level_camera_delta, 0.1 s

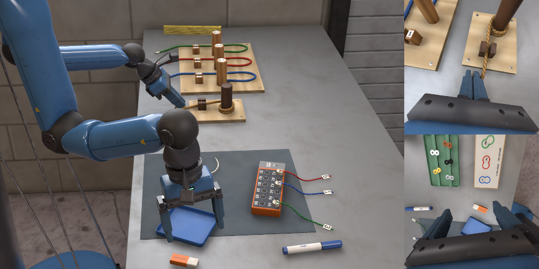R -21 773 875, 12 99 -7, -96 10 -26, 94. L -77 899 1608, 61 79 11, 8 8 -99, 6. Base. Camera 1769, 0 54 84, 100 1 0

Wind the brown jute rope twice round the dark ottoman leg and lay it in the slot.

L499500500500500500522 B500500500
